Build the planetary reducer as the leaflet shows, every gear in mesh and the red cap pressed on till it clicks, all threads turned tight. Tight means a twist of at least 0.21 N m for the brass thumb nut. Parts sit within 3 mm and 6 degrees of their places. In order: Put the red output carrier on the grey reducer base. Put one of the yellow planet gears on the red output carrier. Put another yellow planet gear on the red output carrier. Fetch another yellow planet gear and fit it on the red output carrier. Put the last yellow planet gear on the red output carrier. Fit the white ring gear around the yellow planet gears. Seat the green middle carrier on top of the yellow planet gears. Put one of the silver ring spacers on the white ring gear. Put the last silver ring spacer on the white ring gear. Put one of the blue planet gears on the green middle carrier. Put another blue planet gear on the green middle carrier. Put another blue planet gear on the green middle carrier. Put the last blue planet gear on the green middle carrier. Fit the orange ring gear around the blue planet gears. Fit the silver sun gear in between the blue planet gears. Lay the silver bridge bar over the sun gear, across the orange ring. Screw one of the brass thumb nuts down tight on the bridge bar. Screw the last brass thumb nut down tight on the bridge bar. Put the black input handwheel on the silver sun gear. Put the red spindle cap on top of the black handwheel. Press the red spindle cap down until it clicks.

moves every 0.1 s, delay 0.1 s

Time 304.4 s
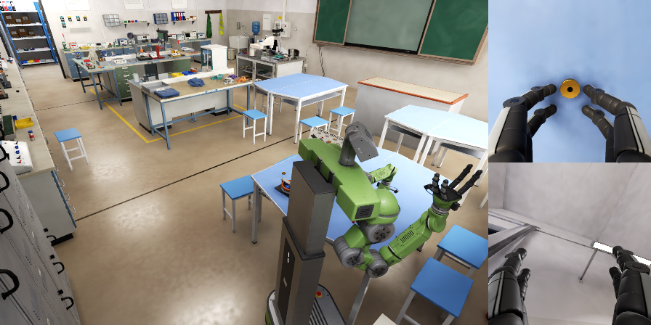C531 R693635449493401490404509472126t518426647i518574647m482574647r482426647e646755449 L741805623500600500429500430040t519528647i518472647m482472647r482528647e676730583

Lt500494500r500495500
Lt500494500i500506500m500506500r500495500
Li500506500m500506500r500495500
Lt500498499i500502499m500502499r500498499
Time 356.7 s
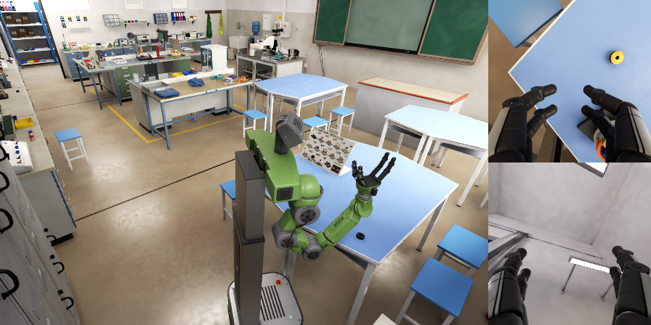C531 R626635471493401490404509472126t518426647i518574647m482574647r482426647e580755471 L557785699499600499600501490040t518528646i518472646m482472646r482528647e549729623

L545514510501510499500
L545514510501509499500
L543513510501507499500
L535509509502505499500
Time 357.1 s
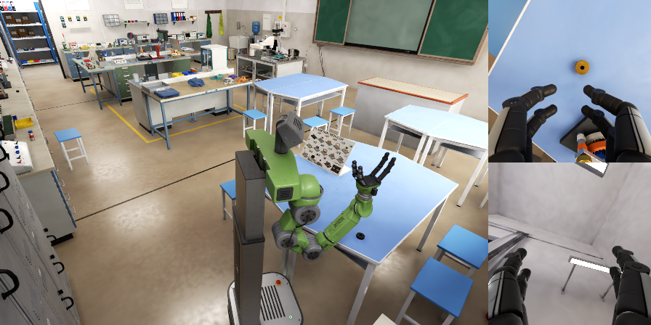C531 R626635471493401490404509472126t518426647i518574647m482574647r482426647e580755471 L577791704499600499597500477040t518528646i518472646m482472646r482528647e558729629

L524506506502503499500
L512502502
hold
hold
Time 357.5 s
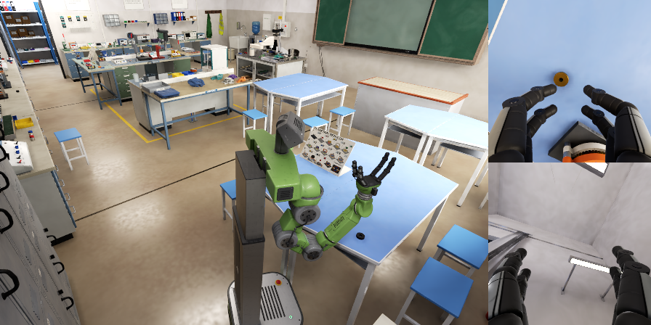C531 R627635471493401490404509472126t518426647i518574647m482574647r482426647e580755471 L586794706500600500596500474040t518528646i518472646m482472646r482528647e564727632

L499499499500500500500
L499499499
hold
hold
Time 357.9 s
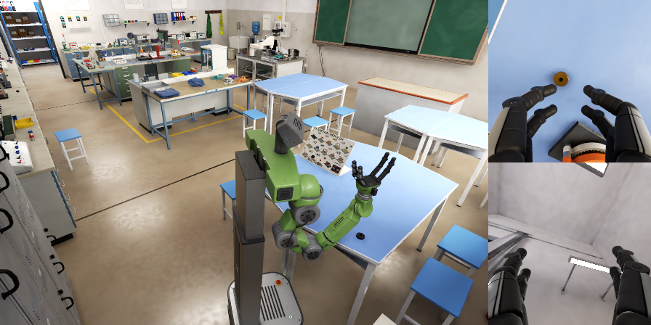C531 R626635471493401490404509472126t518426647i518574647m482574647r482426647e580755471 L586794706500600500596500473040t518528646i518472646m482472646r482528647e564727632

hold
hold
L498498499
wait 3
L495506501
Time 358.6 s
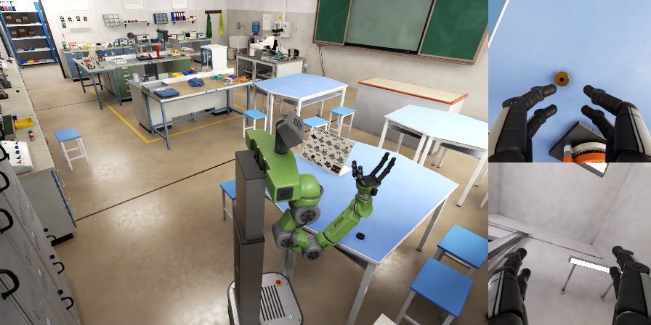C531 R626635471493401490404509472126t518426647i518574647m482574647r482426647e580755471 L585794706500600500596500474040t518528646i518472646m482472646r482528647e563727632

L492513502
L490516503
L490516503
L493515501
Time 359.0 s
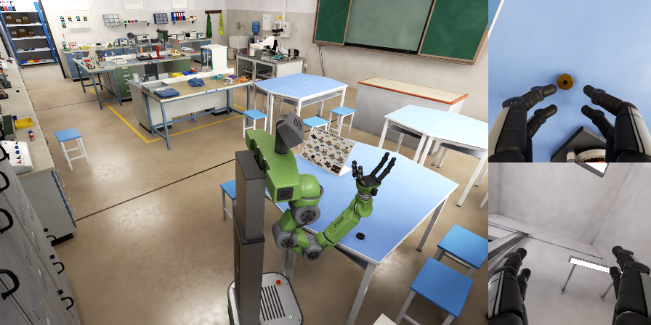C531 R626635471493401490404509472126t518426647i518574647m482574647r482426647e580755471 L583798708500600500596500473040t518528646i518472646m482472646r482528647e563728634

L498513500
L499509499
L500505498
L500501499
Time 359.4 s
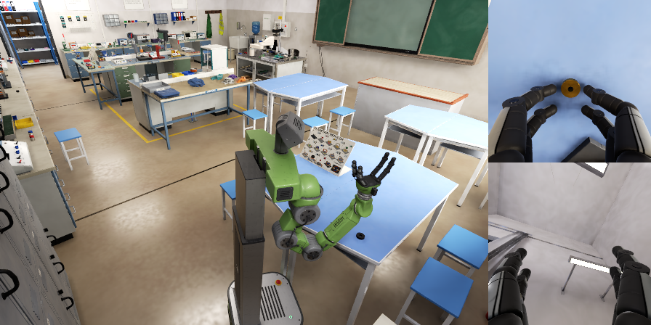C531 R626635471493401490404509472126t518426647i518574647m482574647r482426647e580755471 L581804708500600500596500473040t518528646i518472646m482472646r482528647e562729635

hold
hold
Lt500498500i500502500m500502500r500498500
L499499499t500492500i500507500m500508500r500495500
Lt500490500i500510500m500506500
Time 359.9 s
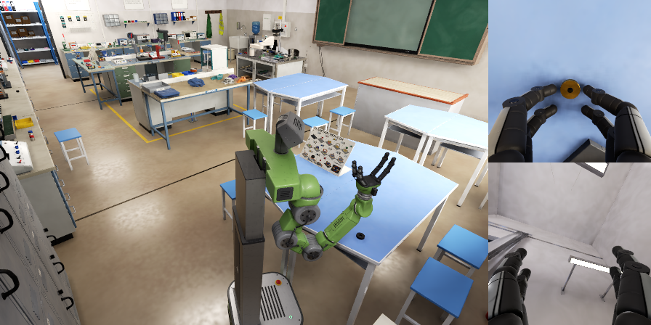C531 R626635471493401490404509472126t518426647i518574647m482574647r482426647e580755471 L581805708500600500596500474038t518527646i518473646m482473646r482527646e562729635

Lt500495500i500504500m500505500r500495500
Lt500499500m500505500r500495500
Lt500501500i500499500r500495500
Lt500494498i500509498m500507498r500493498
